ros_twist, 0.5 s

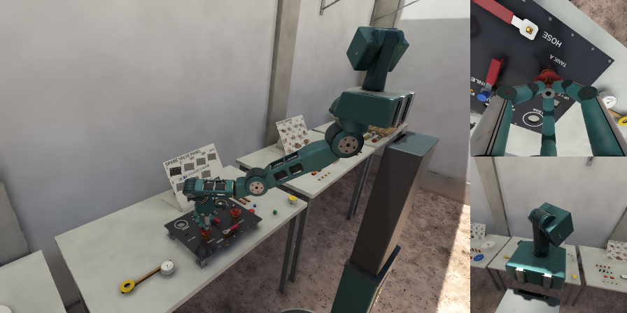R 493 279 127, 0 0 -100, -4 100 0, 15, tips 0 -15 152, 13 7 152, -14 8 152. Base. Camera -239 830 899, 65 -64 -42, -69 -72 4

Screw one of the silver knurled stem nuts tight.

twist: {linear: {x: -0.001, y: 0.000, z: 0.001}, angular: {x: 0.01, y: 0.01, z: 0.13}}
gripper: {position: 0.019}
thumb: {thumb_x: 0.000, thumb_y: -0.026, thumb_z: 0.011}
index: {index_x: 0.032, index_y: 0.020, index_z: 0.017}
middle: {middle_x: -0.031, middle_y: 0.018, middle_z: 0.015}
cmd_vel: {linear: {x: 0.000, y: 0.000}, angular: {z: 0.000}}
